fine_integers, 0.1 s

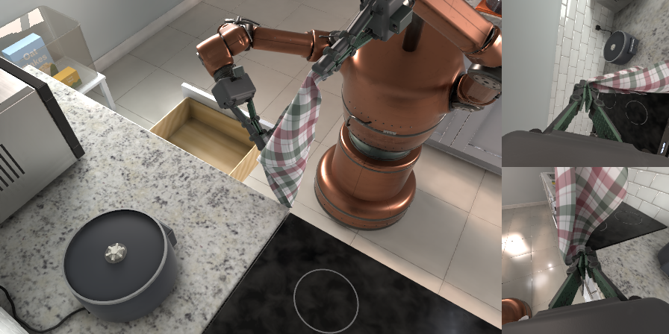R 792 -161 1078, 36 81 -47, 93 -26 26, 1. L 823 -15 1394, 90 -24 -36, -35 9 -93, 1. Camera 1342 188 1817, -50 -35 -79, -56 83 -1
79162,-16107,107756,-17777,-15793,-13042,146,82255,-1486,139383,-13044,16965,-11672,146

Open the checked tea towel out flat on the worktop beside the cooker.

79551,-20299,111011,-19337,-16203,-14436,23,83092,-2250,138168,-13050,16990,-11655,0
